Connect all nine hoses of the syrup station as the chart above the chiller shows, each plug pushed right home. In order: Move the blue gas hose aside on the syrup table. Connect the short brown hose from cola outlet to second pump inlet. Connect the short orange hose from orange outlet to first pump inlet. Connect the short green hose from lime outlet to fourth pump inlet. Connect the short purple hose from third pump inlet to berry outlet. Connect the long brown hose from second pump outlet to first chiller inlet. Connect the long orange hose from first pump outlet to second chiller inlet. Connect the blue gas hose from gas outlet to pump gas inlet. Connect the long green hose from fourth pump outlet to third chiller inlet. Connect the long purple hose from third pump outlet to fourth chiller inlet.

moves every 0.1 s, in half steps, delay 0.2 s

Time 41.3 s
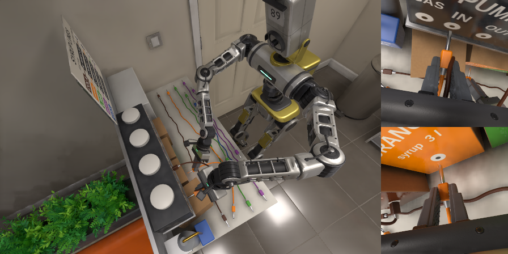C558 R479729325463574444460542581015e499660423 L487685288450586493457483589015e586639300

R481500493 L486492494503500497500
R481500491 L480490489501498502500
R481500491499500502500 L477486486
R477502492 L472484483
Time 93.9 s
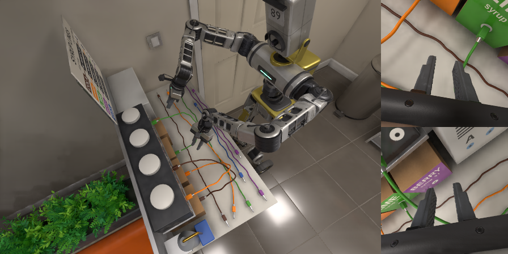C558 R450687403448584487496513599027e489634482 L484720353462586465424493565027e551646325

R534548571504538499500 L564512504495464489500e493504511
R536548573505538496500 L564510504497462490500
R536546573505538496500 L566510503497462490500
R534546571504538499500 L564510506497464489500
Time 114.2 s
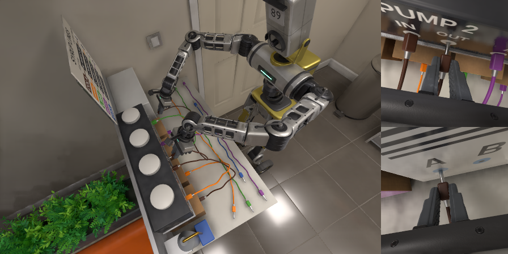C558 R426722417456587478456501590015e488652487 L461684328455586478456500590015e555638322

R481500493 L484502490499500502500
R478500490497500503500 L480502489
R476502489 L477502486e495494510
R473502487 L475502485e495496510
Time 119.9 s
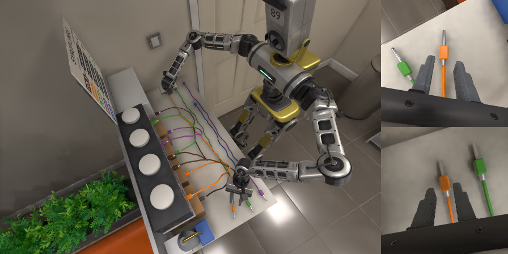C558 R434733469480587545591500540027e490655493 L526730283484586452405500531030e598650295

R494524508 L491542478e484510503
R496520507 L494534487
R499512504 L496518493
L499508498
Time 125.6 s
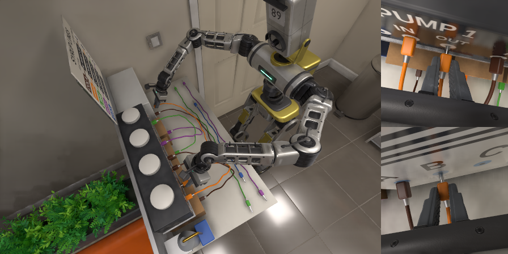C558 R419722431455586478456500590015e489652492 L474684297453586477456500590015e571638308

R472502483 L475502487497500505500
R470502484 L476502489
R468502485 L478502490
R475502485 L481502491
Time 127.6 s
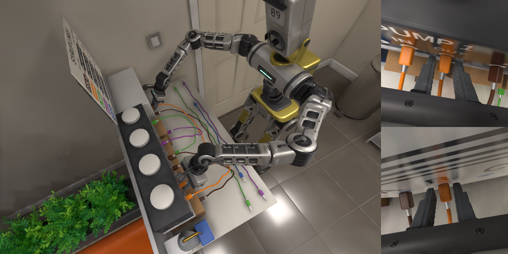C558 R415722429454586477456500590027e489653490 L472684296452585476456500590027e570638309

R557456516500522500500 L558472526500480500500
R557482510500530500500 L555506523499470498500e531476493
R554506505499536498500 L551534522499464498500
R551516503499538498500 L546548522501464498500
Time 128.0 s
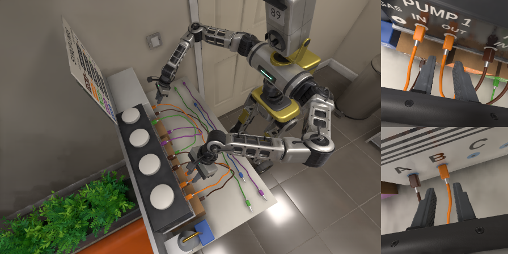C558 R428711433450585484469500595027e493647500 L484677301456584470444500583027e579631305

R551518503500538500500 L546548520501464498500
R553518503502538499500 L548548521499462496500
R551518503501538498500e492494480 L547548524499462496500
R551516503499538498500 L546548522501462498500e489506503
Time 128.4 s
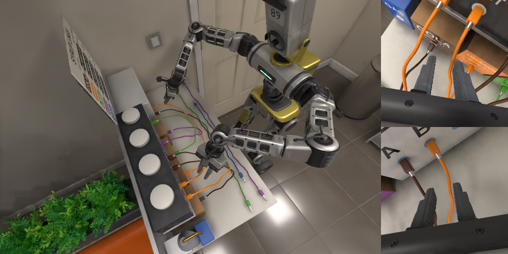C558 R439714433448585498497500600027e492647499 L494687306467585459423502564027e580631305

R551514501500538500500 L548548521501462498500e489502503
R551516501500538500500 L546546522499464498500
R553520503499538498500 L546548522499464498500
R551516503499538498500 L546546522501462498500
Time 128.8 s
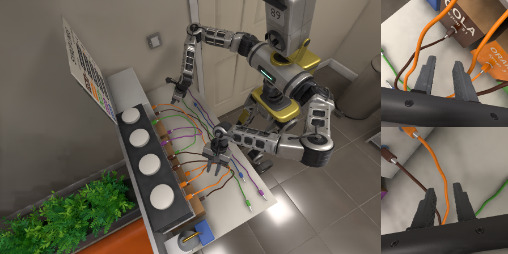C558 R449717434449585511522500598027e491646495 L503696310479585452410503543027e578632306

R553516503499538498500 L546546522501462498500
R551516503500538500500 L546546522501462498500
R551516503500538500500 L546546522501464498500
R551516503499538498500 L548548521501464498500e487518504
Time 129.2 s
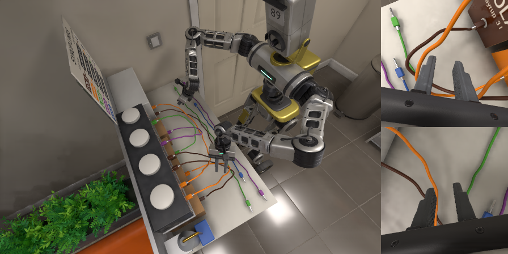C558 R461721435456586526552500586027e488649488 L514707315497586448401504513027e574637307

R553516503499538498500 L549548523501462498500e487518504
R553518503500538500500 L547546524501462498500
R551516503500538500500 L546546522501464498500
R549516504499538498500 L546546520502464499500
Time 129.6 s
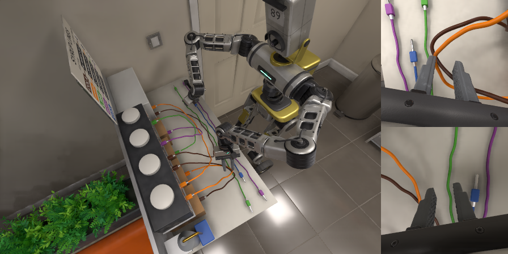C558 R473725435466586537574501567027e486652482 L525717320512586450401506485027e571642307

R547514503499534498500 L544542520502466499500
R540512501500528500500 L542540521503472497500
R532508501500522500500 L539536520503480495500
R518504503 L536528516504488493500
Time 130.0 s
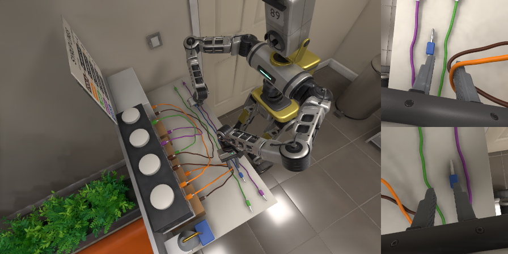C558 R482728436476587544587500549027e486654479 L530724323521586454407504464030e570646307

L531522514506496492500
R502498499 L531520512
R502498499 L531520512508500491505
hold
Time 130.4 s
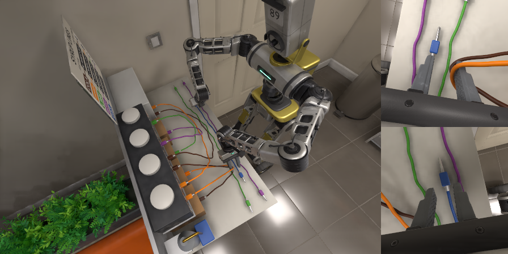C558 R484729436479587545591500542027e486656478 L532726324523586454409502458032e570648307

L529520514
hold
R504496501
R504494501
hold
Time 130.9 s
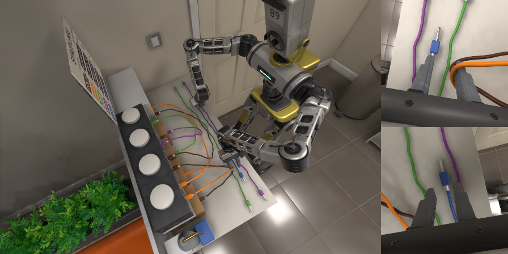C558 R484729436479587545591500542027e486656478 L532726324522586454409502458032e570648307

hold
hold
L516510506506500492509
L503500497505502494510
L493492490503502497500e499488502
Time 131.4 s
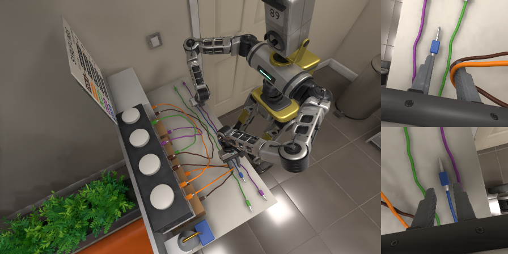C558 R485729436479587545591500542027e486656478 L532726324523586454409502458032e570648307

L479484485501504502500
L470478484499504504500
L468474485499504504500
L474470491499506502500
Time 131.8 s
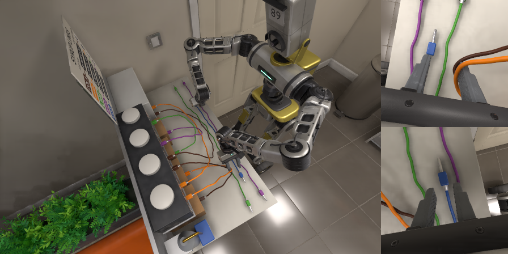C558 R485728436479587545591500542027e486656478 L529723321522586454408502460042e570645307

L482466501499506502500
L487464512501506502500
L493462517500508500500
L497464518500508500500
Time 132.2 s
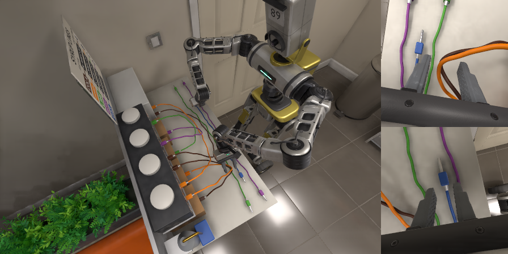C558 R485728436479587545591500542027e486656478 L524716320518587453407500464042e569642308

L496464516500506500500
L498462513500506500500
L500462515500506500500
L503462511500506500500
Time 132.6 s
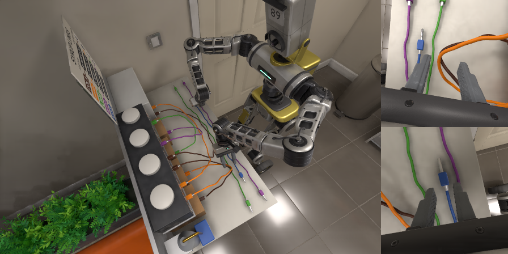C558 R485728436479587545591500542027e486656478 L523708324515587452405500469042e570638309

L503462510500506500500e506474505
L503462510500506500500
L503464510500506500500
L504478505
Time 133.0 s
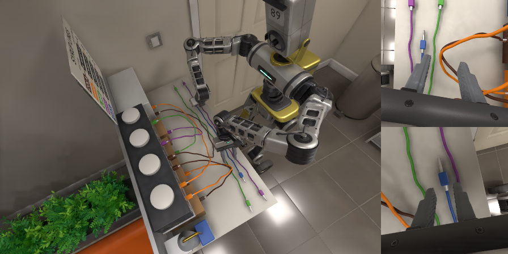C558 R485728436479587545591500542027e486656478 L523700326513587452404500474042e571633310

hold
hold
hold
L521508508499500498494
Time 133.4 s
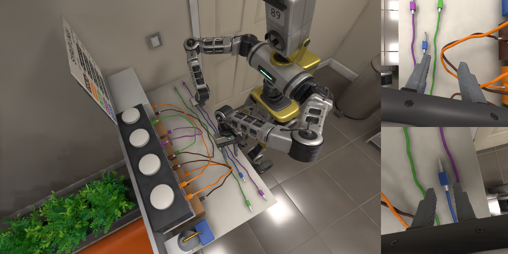C558 R485728436479587545591500542027e486656478 L524696327512587452403500476042e572631310

L544518516499502498488
L558528518
L559538516500502500500
L548552508
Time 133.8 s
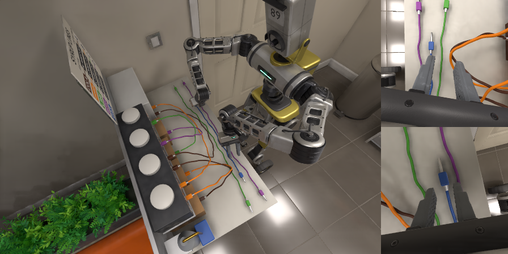C558 R485728436479587545591500542027e486656478 L532699330512586451403500477030e574633307

L534564500e503524491
L519570494
L507572489500500500497
L497568484
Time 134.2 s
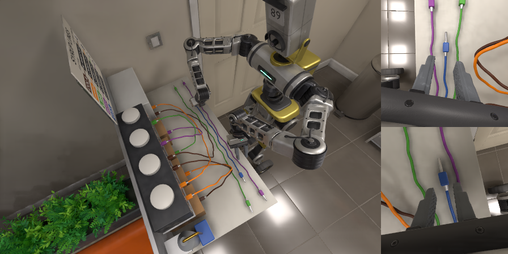C558 R485728436479587545591500542027e486656478 L540712331512586451403500477030e575638305

L491562484
L487552485
L487540485
L491522490
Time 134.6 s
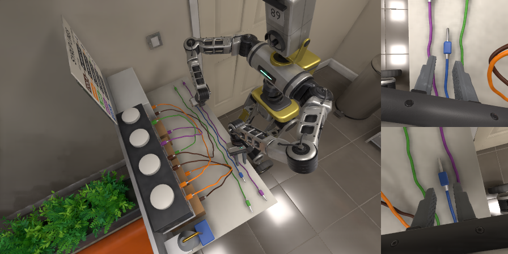C558 R485728436479587545591500542027e486656478 L539725328512586451403500477027e574645305

hold
hold
hold
hold
R497518509500498500497 L507516488500500500503
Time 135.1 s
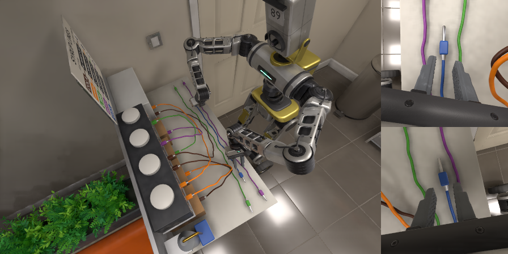C558 R485728436479587545591500542027e486656478 L537729326512586451403500477027e573648305

R491534519500496500496 L511530474
R490540522 L510538472502500499500e528532481
R491536517500498500500 L510536476e525540484
R493534512e501508504 L507534481e516532491
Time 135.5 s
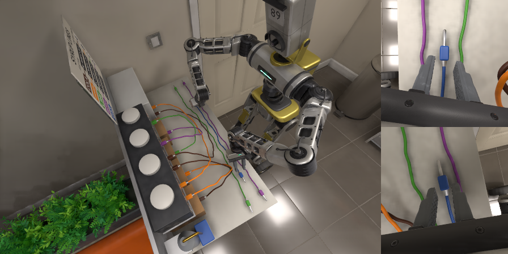C558 R484734439478587545590500544023e486658480 L539734322512587451403500477030e576652303

R495528510e502512506 L502528487
R495516506 L502518493
R499506502
hold
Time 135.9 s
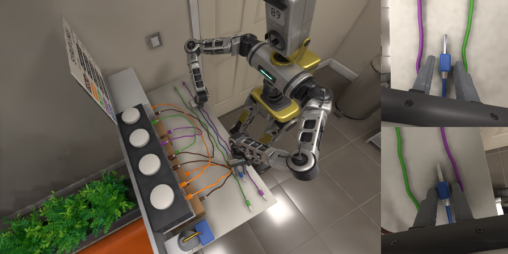C558 R482740441478586545590500544023e487661481 L540740319512587452403501477030e578657302

R500500500500500500477 L500500500500500500471
hold
hold
hold
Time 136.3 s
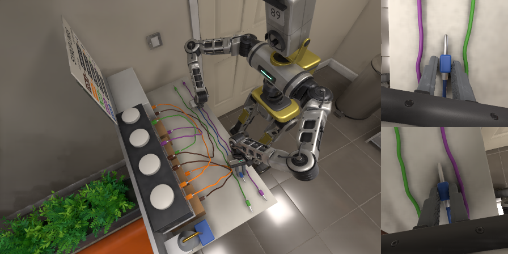C558 R482740441478586545590500544015e487661481 L540740319512587451403500477015e578657302

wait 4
R498500501
hold
hold
R500502500
hold
R502496499 L501494502
R507476494 L498470507
R514450490 L495440512
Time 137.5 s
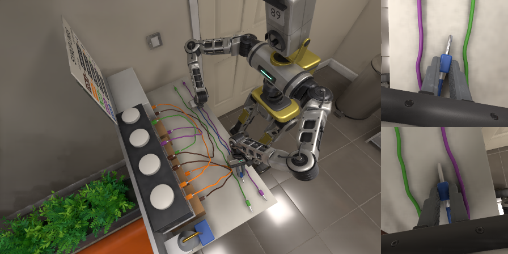C558 R482740441478586545590500544015e487661481 L540740319512587452403500477015e578657302

R521432485 L494418516
R526424482 L494408516500502500500e504450501
R529422472 L494412500500512500500
R533428463e497432455 L494426479500522500500
